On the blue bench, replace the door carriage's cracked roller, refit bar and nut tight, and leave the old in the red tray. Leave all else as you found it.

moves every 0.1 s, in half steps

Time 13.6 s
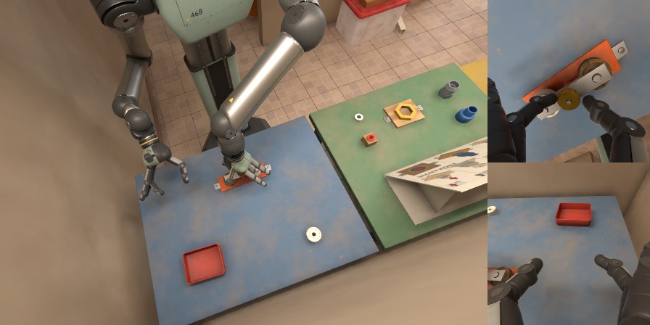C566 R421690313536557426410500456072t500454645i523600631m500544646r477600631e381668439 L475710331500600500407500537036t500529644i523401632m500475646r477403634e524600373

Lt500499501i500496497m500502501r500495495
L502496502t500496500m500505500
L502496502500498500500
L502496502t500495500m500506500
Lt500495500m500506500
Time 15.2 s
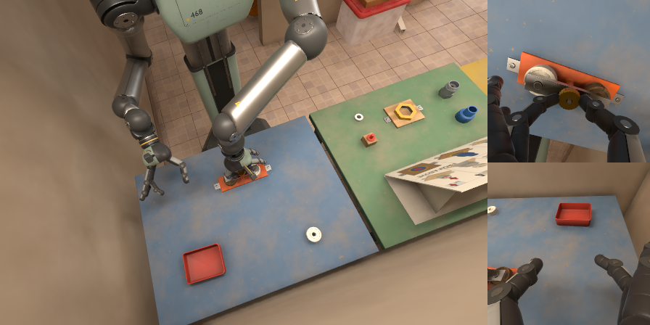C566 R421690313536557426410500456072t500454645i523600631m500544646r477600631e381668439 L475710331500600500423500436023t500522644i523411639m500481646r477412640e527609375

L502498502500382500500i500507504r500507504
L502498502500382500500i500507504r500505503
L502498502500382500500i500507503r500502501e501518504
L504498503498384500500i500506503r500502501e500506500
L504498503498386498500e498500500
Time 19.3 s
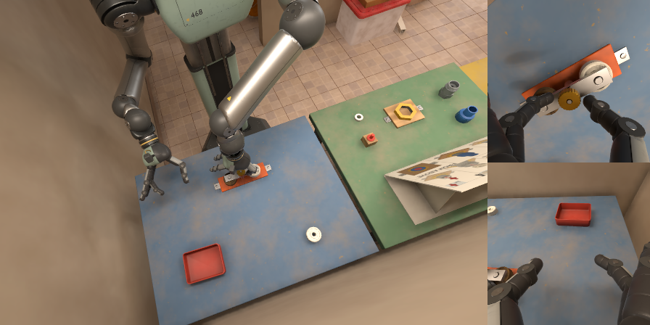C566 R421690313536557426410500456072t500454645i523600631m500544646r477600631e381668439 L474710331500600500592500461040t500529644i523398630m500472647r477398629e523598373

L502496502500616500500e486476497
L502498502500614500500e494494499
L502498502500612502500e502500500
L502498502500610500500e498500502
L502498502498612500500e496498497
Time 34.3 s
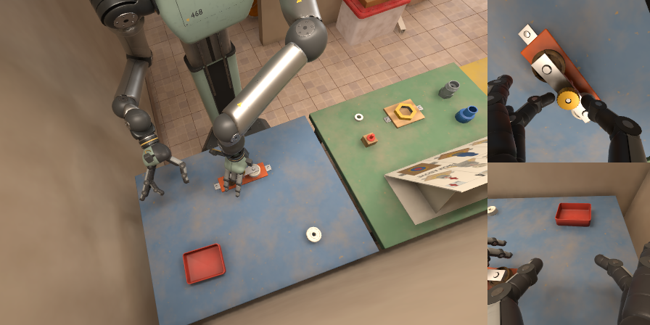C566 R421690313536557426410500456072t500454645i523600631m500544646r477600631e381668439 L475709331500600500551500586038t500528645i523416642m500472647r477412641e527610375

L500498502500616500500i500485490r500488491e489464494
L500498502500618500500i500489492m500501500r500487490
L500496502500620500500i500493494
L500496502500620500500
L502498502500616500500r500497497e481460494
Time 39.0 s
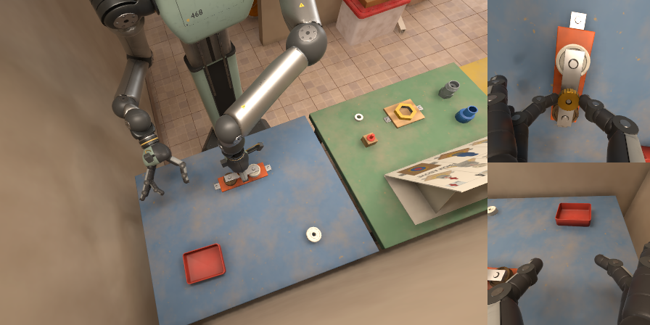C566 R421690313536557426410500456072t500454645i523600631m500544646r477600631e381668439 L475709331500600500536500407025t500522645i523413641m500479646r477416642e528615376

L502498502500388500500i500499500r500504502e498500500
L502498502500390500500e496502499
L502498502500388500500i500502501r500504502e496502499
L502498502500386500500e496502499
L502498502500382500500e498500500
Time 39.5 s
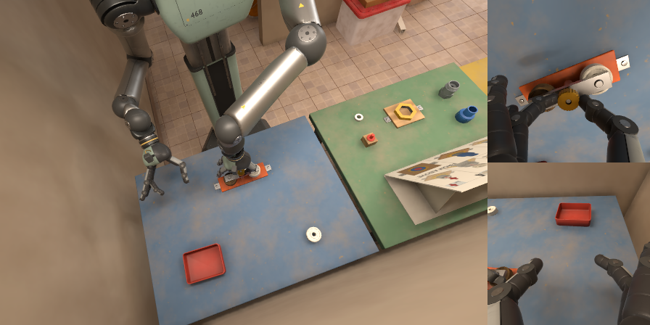C566 R421690313536557426410500456072t500454645i523600631m500544646r477600631e381668439 L475709331500600500600500497025t500522645i523415642m500479646r477421645e528615376

L502498502500386500500e496494497
L502498502498388500500i500502501r500501500
L502498502498386500500e500500500
L504498503500386500500e498500500
L504498503500386500500e498498500
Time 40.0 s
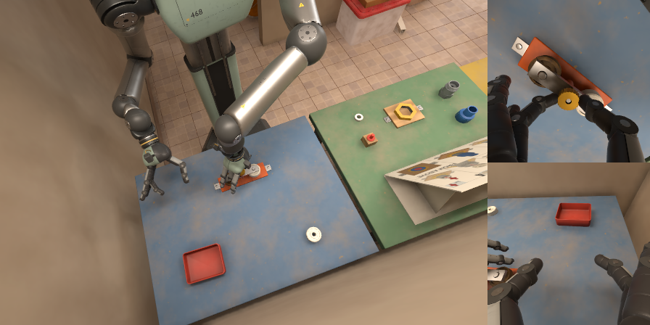C566 R421690313536557426410500456072t500454645i523600631m500544646r477600631e381668439 L474709331500600500552500586025t500522645i523417643m500479646r477422645e528615376

L502498502500388500500i500502501
L504498503500402500500e498502500
L504498503500418500500
L504498503500450500500
L504500503500482500500
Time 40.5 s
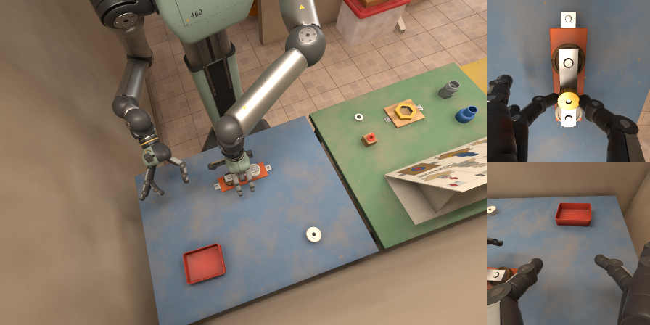C566 R421690313536557426410501456072t500454645i523600631m500544646r477600631e381668439 L474709331500600500477500597025t500522645i523419644m500479646r477422645e528616376

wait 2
Lt500493498m500511497
Lt500499500m500502500
Lt500501500m500499500
L501498504500506500500e498492498
L501500504500526500500t500501500m500499500e498490498
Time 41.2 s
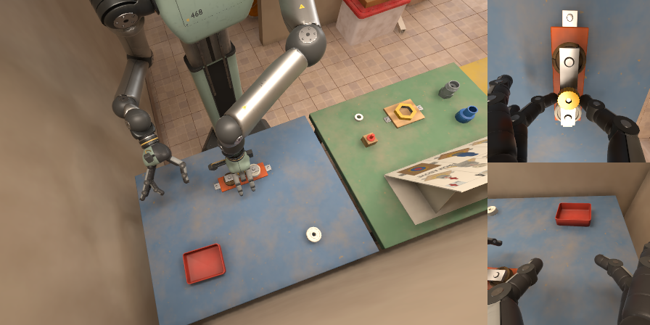C566 R421690313536557426410501456072t500454645i523600631m500544646r477600631e381668439 L475709331500600500477500597028t500524645i523419644m500477647r477422645e528616376

L500498502500550500500
L500498502500582500500t500504500m500496500
L500496502500606502500t500507499i500490494m500494499r500489494e496470491
L499498504500614502500i500487492r500486492
L500496502498616500500t500504500i500487491m500497500r500486492
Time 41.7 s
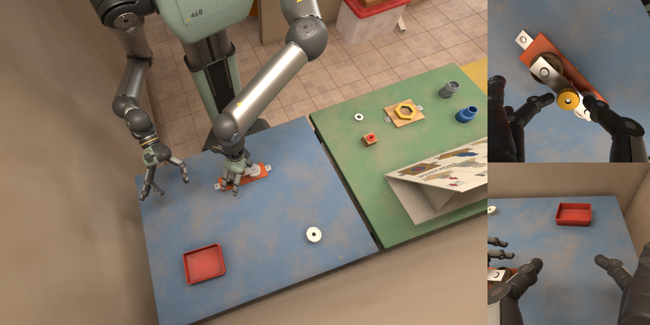C566 R421690313536557426410500456072t500454645i523600631m500544646r477600631e381668439 L475709331500600500550500587038t500529645i523412640m500473646r477415641e527610375

L500498502498620500500t500501500i500488491r500488492
L500498502500620500500i500490492r500490493e487458493
L500498502500618500500r500492494
L500496502500616500500r500494495
L502496502500618500500i500498498r500496496
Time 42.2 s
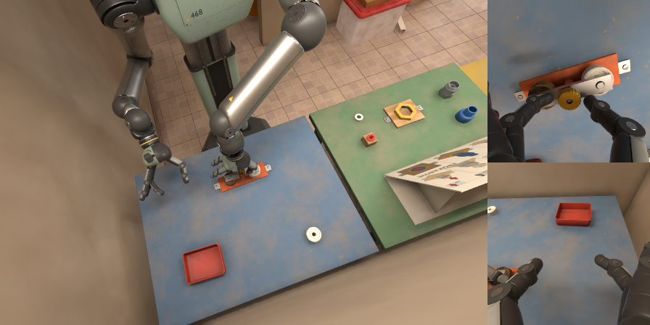C566 R421690313536557426410500456072t500454645i523600631m500544646r477600631e381668439 L475709331500600500598500483041t500530645i523399630m500472647r477400631e524600373

L502498502500618500500r500497498
L502498502500614500500
L502498502500612500500e488484498
L500498502500612500500e496500499
Re500500500 L499498504500612500500e500502500
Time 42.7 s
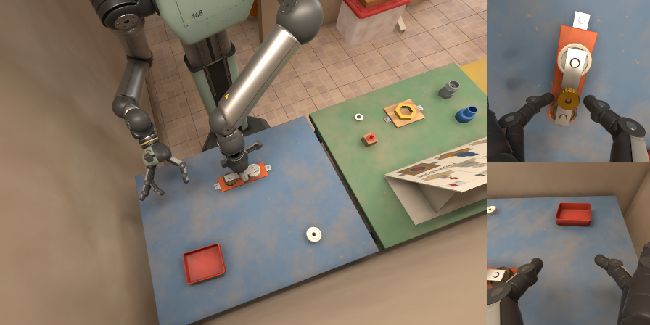C566 R421691313536557426410500456072t500454645i523600631m500544646r477600631e381669439 L475709331500600500532500405041t500530645i523398629m500472647r477397629e522595372

L499498504500612500500e498502500
Re504494501 L502498502500612500500e500500500
L501500504500612500500e498504500
L502496500498612500500e498498500
L501502504500612500500e498506500
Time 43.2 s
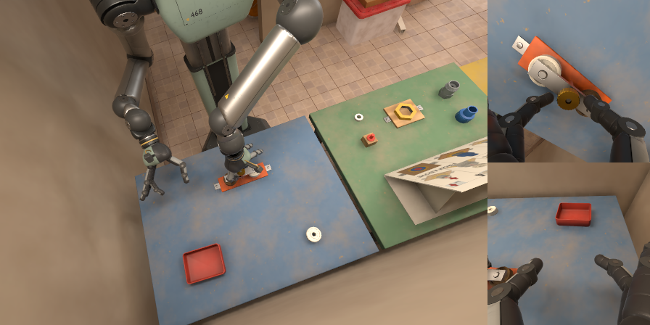C566 R421691313536557426410501456072t500454645i523600631m500544646r477600631e382668439 L475709331500600500433500425041t500530645i523398629m500472647r477397629e521594372

L500498502500612500500e498502500
Re500498500 L500496502500612500500e500498500
L501498504500612500500e500502500
Re504494501 L502498502500604502500e500500500
L501500504500588500500e502510500
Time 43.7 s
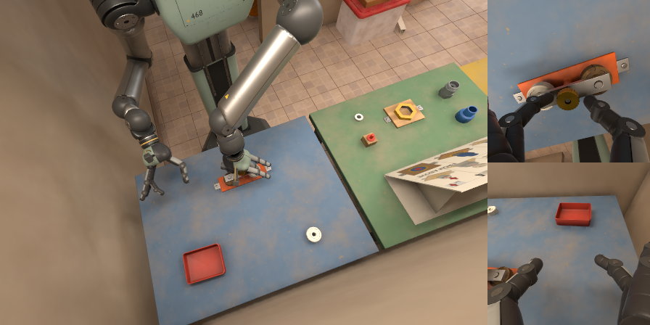C566 R421690313536557426410501456072t500454645i523600631m500544646r477600631e381669439 L475709331500600500401500517041t500530645i523398629m500472647r477398629e522595372

L502496500498562500500e506512501
L501500504500530500500
hold
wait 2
Lt500497500m500503500
Lt500495500m500505500
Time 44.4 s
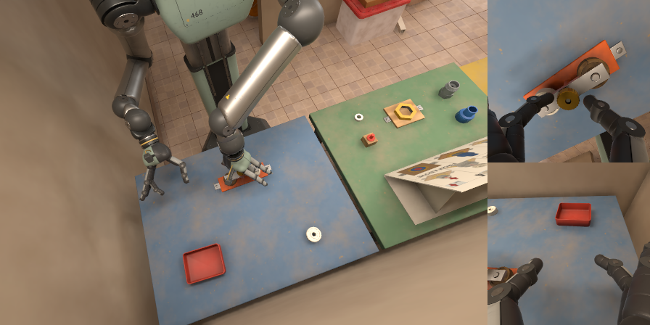C566 R421690313536557426410500456072t500454645i523600631m500544646r477600631e381668439 L475709331500600500407500536039t500529645i523398629m500473647r477398629e522596373

Lm500505500
Lt500495500m500505500
Lt500495500m500505500
Lm500505500
Lt500496500m500500499
L502500502500494500500t500497499i500501501m500507498
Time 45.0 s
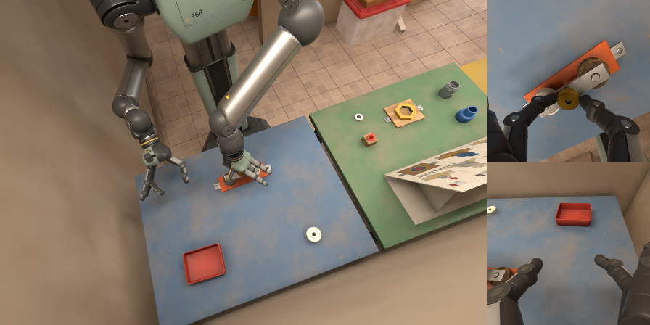C566 R421690313536557426410500456072t500454645i523600631m500544646r477600631e381668439 L475709331500600500407500536028t500523645i523398629m500477647r477398629e522596373

L502500502500476500500t500493497i500503503m500514495r500503503
L502498502500452500500t500489496i500506505m500520493r500507506
L502498502498420500500i500506505r500508506
L502498502498394500500i500506505r500507506
L501498504500384500500t500489496i500506505m500517494r500506505
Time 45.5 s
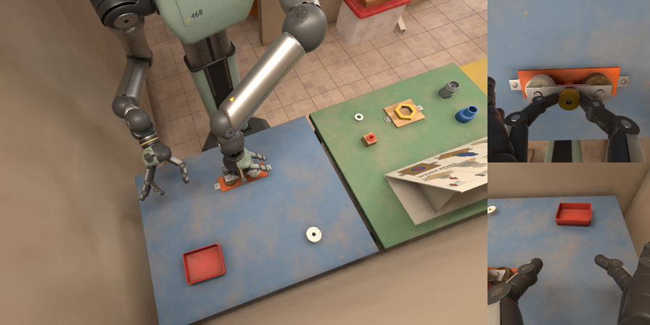C566 R421690313536557426410500456072t500454645i523600631m500544646r477600631e381668439 L475709331500600500402500480025t500523644i523404634m500480646r477405636e525601373

L501500504500382500500i500507505r500507504
L502500502500382500500i500507504
L502498502500382500500i500507504r500503502
L502498502500382500500i500507504
L501500504500382500500i500507504
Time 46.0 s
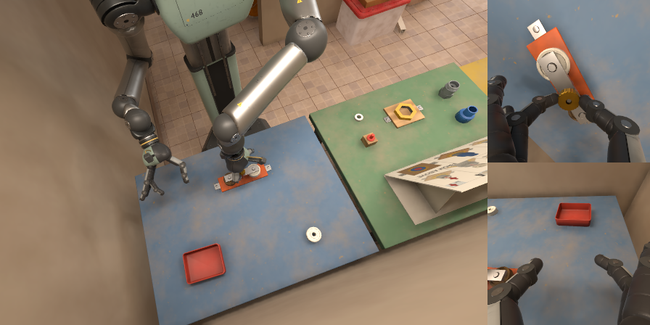C566 R421690313536557426410500456072t500454645i523600631m500544646r477600631e381668439 L475709331500600500485500401025t500522644i523414641m500480646r477414642e527611375

L501500504500382500500i500507504
L502500502500386500500i500506503e499512504
L502500502500388500500e498498500
L502498502498388500500e500500500
L502498502500388500500e498500500
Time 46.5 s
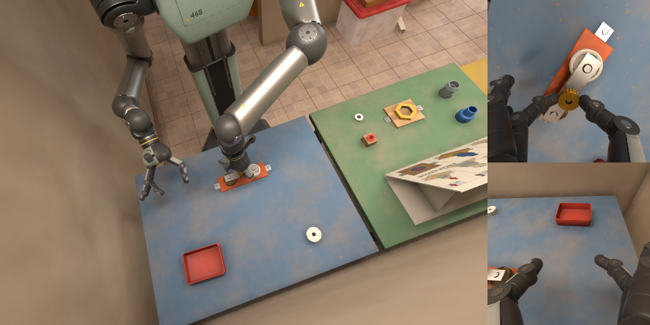C566 R421690313536557426410500456072t500454645i523600631m500544646r477600631e381668439 L474709331500600500579500439025t500522644i523421645m500480646r477413642e528614376

L502500502500388500500e496500499
L502498502500388500500e498500500
L501498504500386500500e498500500
L502500502500386500500e500502502
L502498502500384500500e496500499
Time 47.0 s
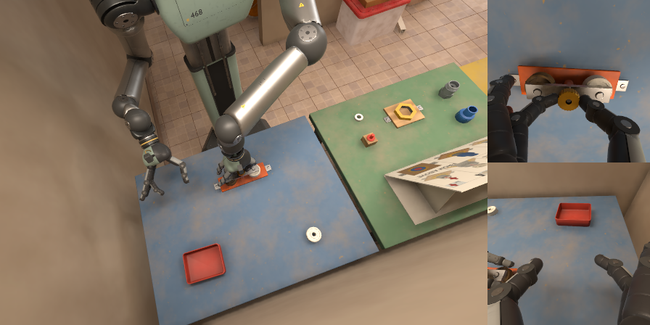C566 R421690313536557426410500456072t500454645i523600631m500544646r477600631e381668439 L474709331500600500596500529025t500522644i523421645m500479646r477413642e528615376

L501498504500382500500e498500500
L501500504500382500500e498500500
L502498502500384500500e498500500
L502498502500386500500e496502499
L501498504500396500500e498502500
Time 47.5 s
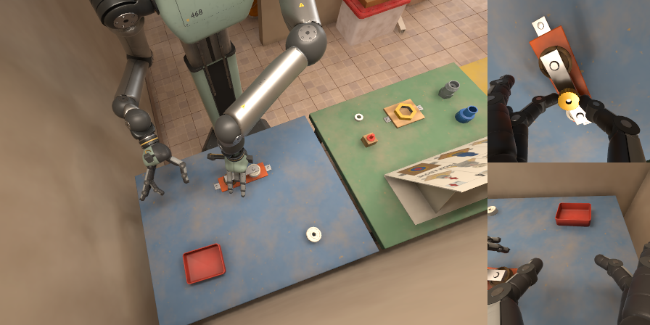C566 R421690313536557426410501456072t500454645i523600631m500544646r477600631e381668439 L475709331500600500508500600025t500522644i523421645m500479646r477413641e528615376

L501498504500414500500e498500500
L502498502500442500500
L502498502500474500500
hold
hold
hold
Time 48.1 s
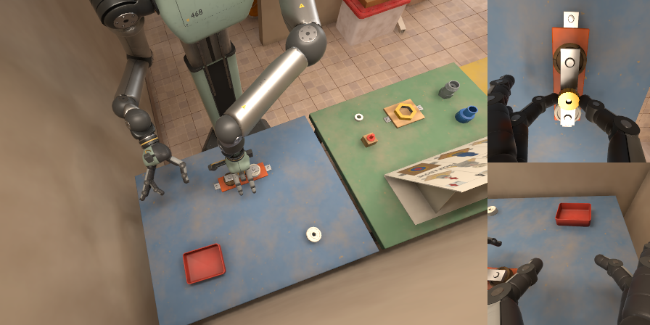C566 R421690313536557426410500456072t500454645i523600631m500544646r477600631e381668439 L475709331500600500473500596025t500522644i523421645m500479646r477413641e528615376

L501494504
L501490504
L502490502
hold
hold
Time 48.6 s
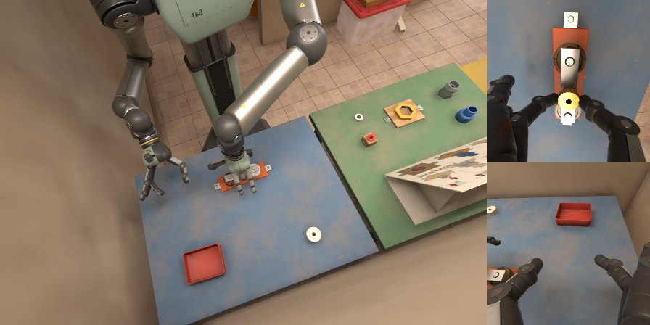C566 R421690313536557426410500456072t500454645i523600631m500544646r477600631e381668439 L475708331500600500473500596025t500522644i523421645m500479646r477413641e528615376

L501494504
L502480502e503480496
L505464505e508456491
L525456516e535446497
L553462530e564446507
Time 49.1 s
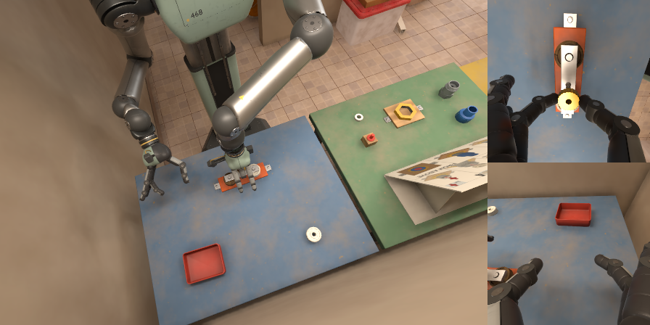C566 R421690313536557426410501456072t500454645i523600631m500544646r477600631e381668439 L477702332500600500473500596025t500522644i523421645m500479646r477413641e532607375

L579482543e582460517
L593506552e592484530
L597524553e590506537
L595534553e589512545
L590542549e576514545
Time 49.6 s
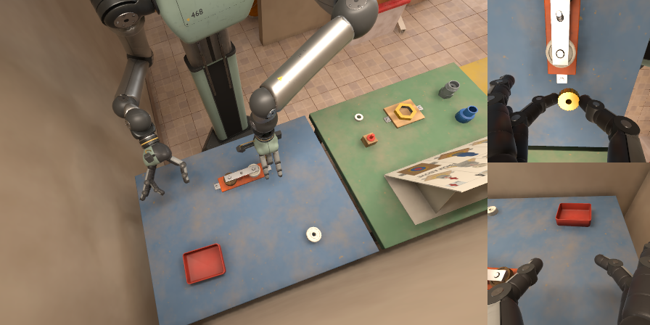C566 R422690313536557426410500456072t500454645i523600631m500544646r477600631e381668439 L501704344500600500473500596025t500522644i523421645m500479646r477413641e556603384

L580552545e564534546
L560558533
L539560520
L518548510
L505530503
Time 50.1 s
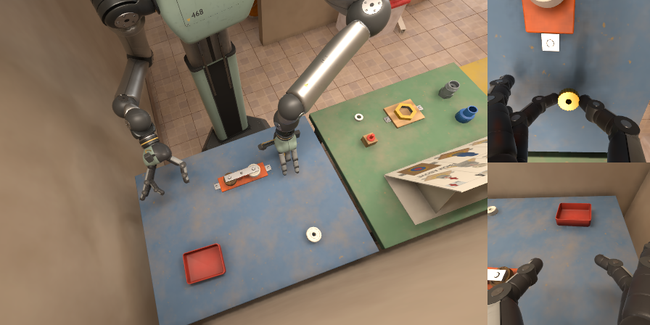C566 R421690313536557426410500456072t500454645i523600631m500544646r477600631e381668439 L515719352500600501473499596025t500522644i523421645m500479646r477413641e566612392

L500516502
L500508502
L500504502
L500500502
hold
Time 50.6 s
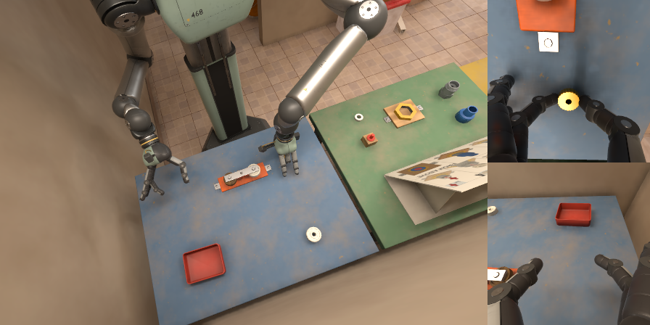C566 R421690313536557426410500456072t500454645i523600631m500544646r477600631e381668439 L515722351500600500473500596025t500522644i523421645m500479646r477413641e565614392

hold
Lt500495498m500509497r500499499
Lt500499500m500501500r500499500
Lt500501500m500499500
Lr500499499
Lt500501500m500499500
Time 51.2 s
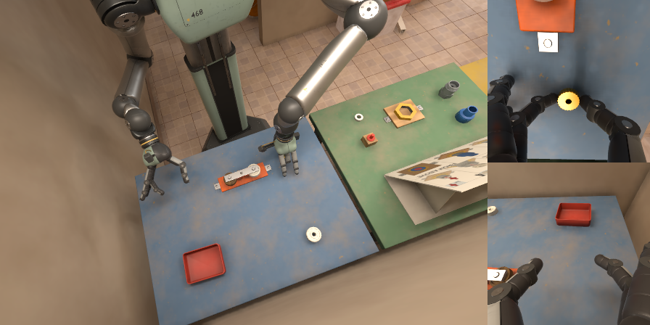C566 R421690313536557426410500456072t500454645i523600631m500544646r477600631e381668439 L515722352500600500473500596028t500524644i523421645m500477647r477413641e565614392

Lt500501500
Lt500505500i500498499m500495500r500498499
L500494502t500511500i500488493m500491500r500492495
L500480502i500484491r500488492
L500466502t500506501i500484490r500489491
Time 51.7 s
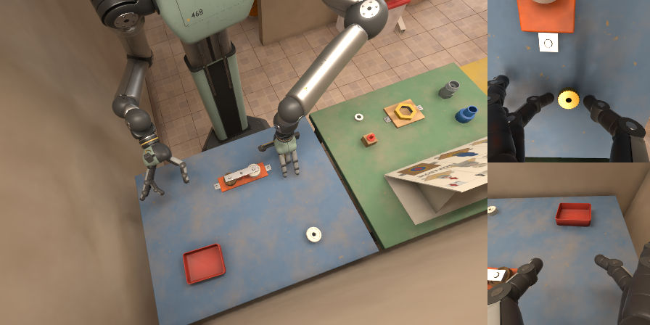C566 R421690313536557426410500456072t500454645i523600631m500544646r477600631e381668439 L515720352500600501473499596043t500531645i523412640m500470647r477407637e566613392

L500452502i500487491r500492493
L496440501498500502500i500491493r500493494
L474436488495500515500i500494495r500493494e522468511
L452438476490498530500i500497497r500493494e528480520
L443458470487498542500r500497497e536506534
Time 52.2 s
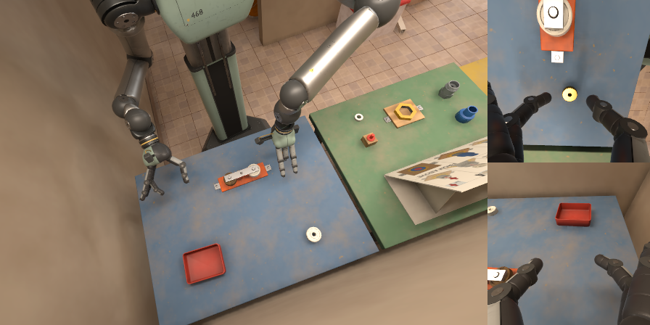C566 R421690313536557426410500456072t500454645i523600631m500544646r477600631e381668439 L509705349489599496473501596048t500534645i523399631m500468647r477398630e571606395

L441478469486498546500i500497497
L445490472486498548500i500497498
L447496472483498550500
L447500472483498550500i500497497
L443502470483498550500
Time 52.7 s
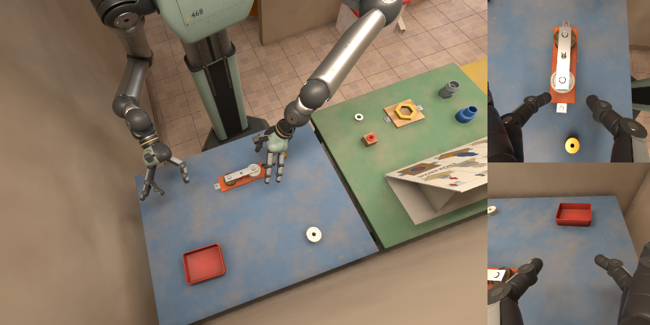C566 R421690313536557426410500456072t500454645i523600631m500544646r477600631e381668439 L492702340448584483471501596048t500534645i523398630m500468647r477398629e578617406

L437504468484498548500i500499499e493562525
L435510468486498546500e481562514
L445520472489498534500
L461526482492498521500
L479516492496498511500
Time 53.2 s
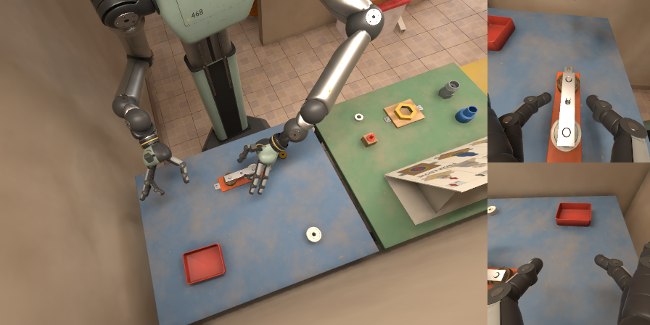C566 R421690313536557426410500456072t500454645i523600631m500544646r477600631e381668439 L477705332423559475469500595048t500534645i523397629m500468647r477398629e573632409

hold
hold
hold
L500512502t500497500m500502500
L497524504t500494500m500505500
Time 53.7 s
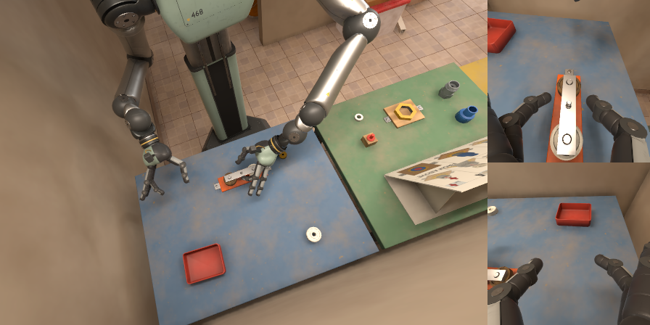C566 R421690313536557426410500456072t500454645i523600631m500544646r477600631e381668439 L476706331422557474469500595047t500533645i523397629m500468647r477398629e572634409

L495532503
L498534502t500494500m500505500
L499530504t500494500m500505500
L500522502t500494500m500505500
L500510502t500494500m500505500
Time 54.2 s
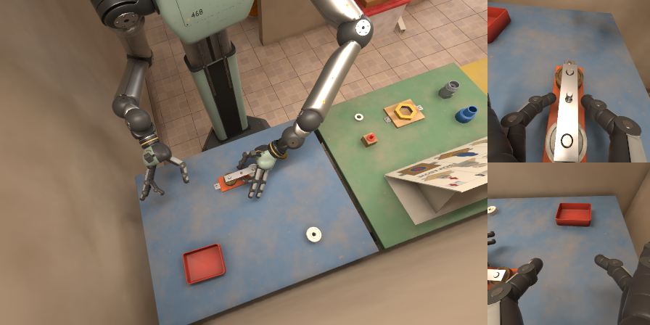C566 R421690313536557426410500456072t500454645i523600631m500544646r477600631e381668439 L476714331422557474469500595032t500525645i523397629m500476647r477398629e569638408

Lt500494500m500505500
Lt500494500m500505500
Lt500494500m500505500
Lt500498499m500501499
Lt500493497i500502502m500510496r500502502
Lt500488495i500506505m500518493r500506505
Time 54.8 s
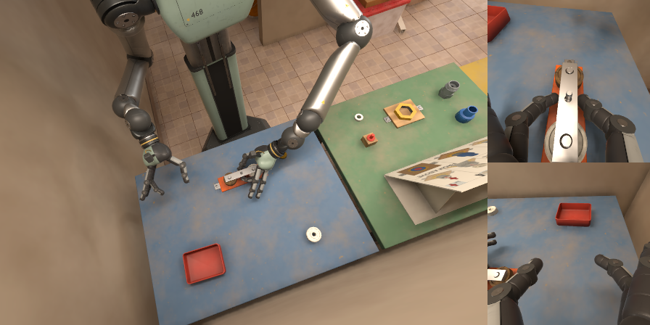C566 R421690313536557426410500456072t500454645i523600631m500544646r477600631e381668439 L475715331422557474469500595023t500520645i523397629m500480647r477398629e569638409

Lt500484493m500524490
Lt500485494i500506505r500506505
Li500506505r500506505
L502496502i500506505r500507505
L502486502i500507505r500507505
